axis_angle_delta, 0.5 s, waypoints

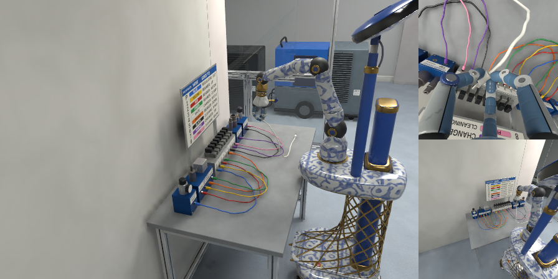R 491 -102 1105, 7 -2 -100, 11 99 -1, 8, tips 0 -15 146, 7 9 144, -4 8 142. Base. Camera 33 1728 1928, 36 -82 -45, -93 -37 -7

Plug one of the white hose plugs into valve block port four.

position: 5.7 6.4 -11.5; rotation: 0.03 0.19 0.98 12.1; gripper: 2.7; thumb: 0.0 3.1 -2.1; index: -3.0 -2.2 -3.0; middle: 2.4 -2.0 -2.4
base: 0.0 0.0 0.0
